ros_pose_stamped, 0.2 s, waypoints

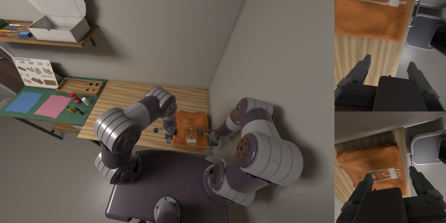R 332 -229 1001, 19 4 -98, -98 2 -19, 90. L 330 39 1002, 12 0 -99, -99 1 -12, 90. Base. Camera 10 9 1827, 53 8 -85, 15 -99 0
right_pose: {position: {x: 0.3315, y: -0.2287, z: 1.0011}, orientation: {x: -0.699, y: 0.708, z: -0.051, w: 0.084}}
right_gripper: {position: 0.0897}
left_pose: {position: {x: 0.3300, y: 0.0388, z: 1.0022}, orientation: {x: -0.704, y: 0.708, z: -0.042, w: 0.041}}
left_gripper: {position: 0.0903}
base: {forward: 0.0000, left: 0.0000, turn_left: 0.000}

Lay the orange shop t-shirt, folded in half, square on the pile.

right_pose: {position: {x: 0.3487, y: -0.2279, z: 1.0242}, orientation: {x: -0.699, y: 0.709, z: -0.051, w: 0.083}}
right_gripper: {position: 0.0937}
left_pose: {position: {x: 0.3456, y: 0.0868, z: 1.0254}, orientation: {x: -0.704, y: 0.709, z: -0.030, w: 0.033}}
left_gripper: {position: 0.0940}
base: {forward: 0.0000, left: -0.0001, turn_left: 0.000}
